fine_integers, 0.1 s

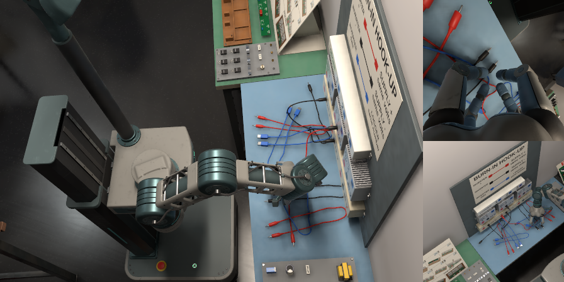R 467 -30 55, -33 24 -91, -10 95 29, 30, tips 0 -28 156, 21 0 155, 0 21 155, -27 0 157. Base. Camera 469 -580 1377, -15 48 -87, 99 3 -16
46712,-3008,5542,2126,-27859,-3867,2979,0,-2784,15585,2055,0,15494,0,2095,15488,-2655,0,15692,0,0,0

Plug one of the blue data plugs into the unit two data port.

46297,-675,6236,159,-28271,-3975,2264,0,-2295,15416,1408,0,15211,0,1441,15207,-1757,0,15251,-4,0,-1
